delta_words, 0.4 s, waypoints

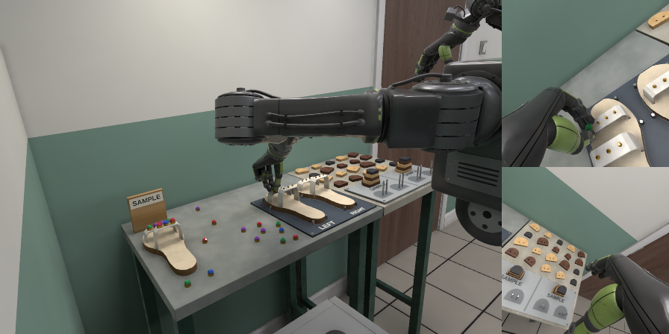R 569 74 1016, 0 100 0, -44 0 90, 96, tips 15 -12 123, 21 106 124, 4 106 125, -13 107 122, -28 104 102. L 44 364 913, 4 100 1, 56 -1 -83, 7, tips 15 -37 124, 23 -59 125, 7 -58 125, -10 -41 60, -21 -41 54. Camera 424, -2 30 95, 100 7 0

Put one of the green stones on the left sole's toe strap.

R left 1 tipaway 0 L up 5 away 1 tipaway 0 open 8t500503500i500496500m500496500r500500500l501500500
